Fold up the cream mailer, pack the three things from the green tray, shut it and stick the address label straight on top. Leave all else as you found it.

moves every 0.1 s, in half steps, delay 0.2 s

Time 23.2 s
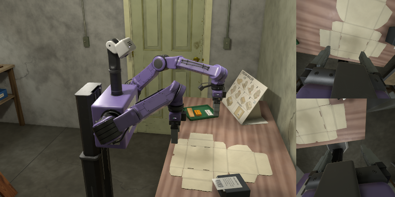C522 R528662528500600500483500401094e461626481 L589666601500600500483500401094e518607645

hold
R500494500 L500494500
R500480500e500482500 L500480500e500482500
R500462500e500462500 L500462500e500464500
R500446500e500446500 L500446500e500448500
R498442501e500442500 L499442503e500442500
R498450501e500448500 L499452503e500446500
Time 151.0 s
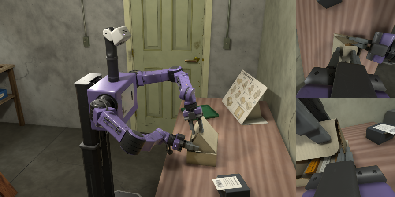C522 R563705571595521476476499403006e482659514 L563688579526594475408531524036e541635676

hold
hold
hold
R500500500500500500510
R500500500500500500509
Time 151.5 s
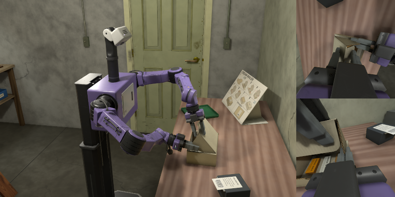C522 R563705571595521476476499403006e481659514 L565690579526593475408531524037e541636676

R500500500
hold
hold
hold
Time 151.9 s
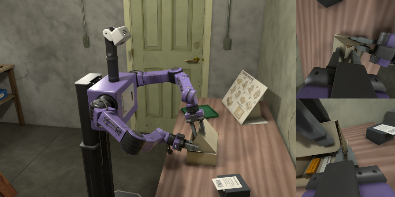C522 R563705572595521476476499403015e481659514 L565690579526594475408531524037e541636676

R498502501
R479502507
R455502512
R437500517
R430500514500500504500
R440496488505502527500
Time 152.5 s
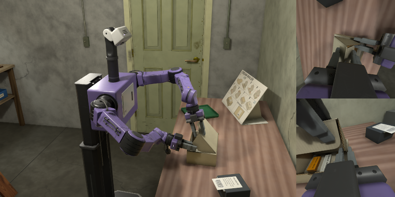C522 R559705573595521476476499403015e481660513 L565690579525594475408531524037e541636676

R454492459508502550503
R467478427513502563500
R473466408515502564505 L503508501501500497500
R477452395518502556500 L493522504498502492500
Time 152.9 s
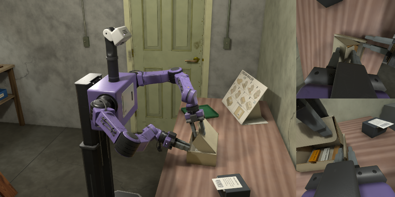C522 R549704570590535476475498403018e476659510 L565690579525594475408531524037e541636676

R480446391520504551503 L479538507497502486500e505514518
R480462397523504549500 L471552509496502484500e506520520
R482488413529506552500 L469558509497502486500e505520513
R483528437540508556500 L471560509e504522512
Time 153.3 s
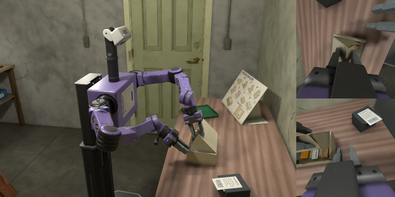C522 R545698554574563479474498403026e458646500 L563693579530592474410536524038e541637677

R485560458550510557500 L475560508499502498515e504526507
R486576478560512555500 L477550508
R488576490565514552500 L477538508501500502526
R493562499572514544500 L475526508
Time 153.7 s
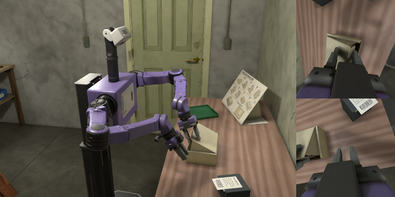C522 R542702544552585493469510405026e447643498 L558701581534590473412541524054e542640679

R499544503576516537500 L472520508500500500504
R508526503579520526500 L474526507
R519510497580524519500e502526499 L479536504
R531498486580528510500 L486544503
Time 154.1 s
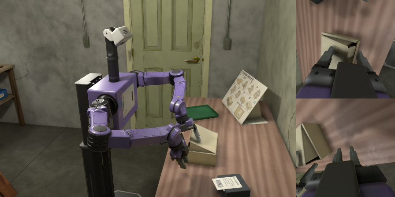C522 R541712543530592524457536417026e448644498 L555705582535590473412541524076e542641679

R541486474581532503500 L488546502
R551476455579536495500 L492540502
R556468439576542490500 L494532501
R560464417570546484500 L496522500
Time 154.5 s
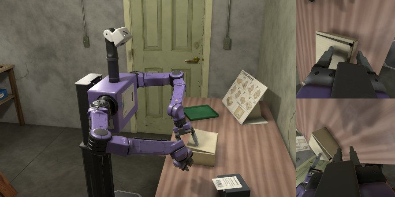C522 R546712541531576557443563447026e448648498 L553711582535590473412541524076e542644679

R560462399566552479500
R555464381558554477500
R548468367553556477500
R539470358546556476500
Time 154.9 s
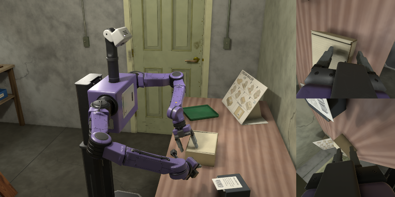C522 R555706528552548571441580489026e448652498 L552714582535590473412541524076e542645679

R533474359541554479500
R520482395527540483500
R511490438
hold
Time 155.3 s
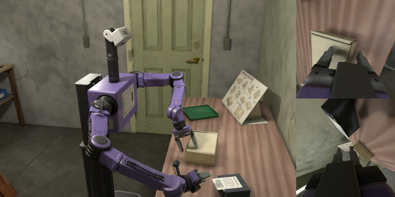C522 R562702507576523561453585526026e446656498 L552714582535590473412541524076e542645679

hold
hold
hold
hold
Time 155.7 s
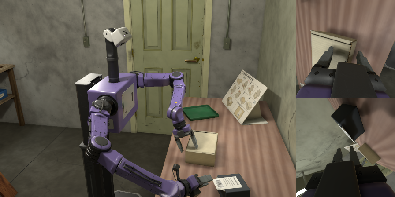C522 R562701502580519556458585532026e446658499 L552714582535590473412541524076e542645679

hold
R499502503
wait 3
R508516503485496485500 L498478501
R515530503469492471500e523532510 L498452501e498480505
R522544504456490458500 L504416503501500502500e499460512
